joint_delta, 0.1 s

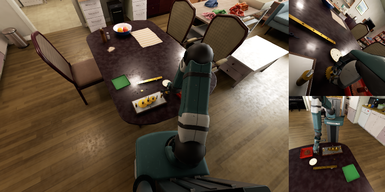R joints 12 51 117 -27 0, 567 -92 48, 3 -1 -100, 98 -21 3, 13, tips 14 30 124, 24 61 125, 6 56 124. Torso joints 675. Base. Camera 10 168 863, 54 -4 -84, -8 -100 0

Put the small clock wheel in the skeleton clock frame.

R500500500500500487t501512497i499494498m500497498 B500500500
